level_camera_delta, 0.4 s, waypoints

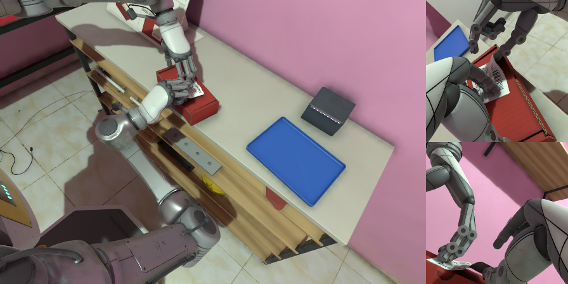R -37 515 496, 72 40 56, 38 -91 17, 18, tips 14 26 135, 16 74 135, 7 47 80, -11 43 71. L -78 535 604, -3 100 8, -61 -9 79, 78, tips 12 -8 134, 24 -98 136, 10 -106 134, -12 -95 131. Base. Camera 1372, 7 84 53, 100 -9 0

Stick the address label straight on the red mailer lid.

R499498491499501500495t501505498i500499500m500500500r500500500 L497514506504498505482t500499500i500504500m495518503r500500500 B500500500
